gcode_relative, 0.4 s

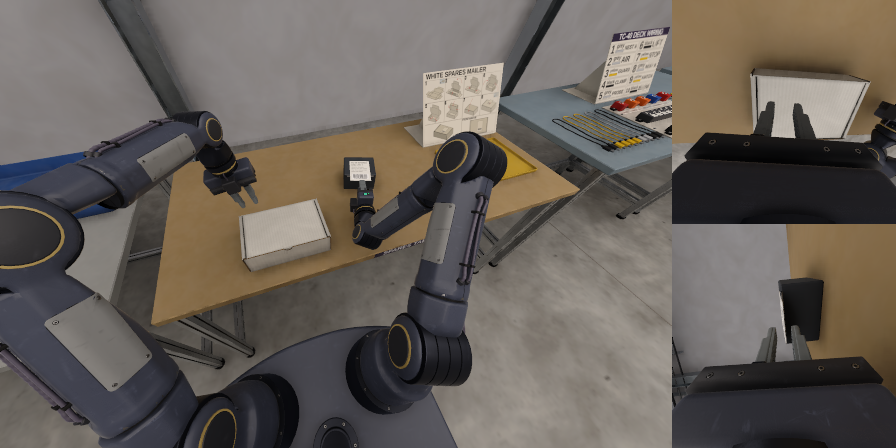R 576 -293 79, 95 -31 -8, -7 2 -100, 21. L 541 76 162, 3 -14 -99, 0 -99 14, 26. Base. Head -18 52. Camera 45 -24 622, 58 -19 -79, -31 -95 0

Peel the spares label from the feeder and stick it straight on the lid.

T1 G91 G1 X32.9 Y-11.3 Z-3.1 A-0.4 B-1.2 C-0.3 S20.5
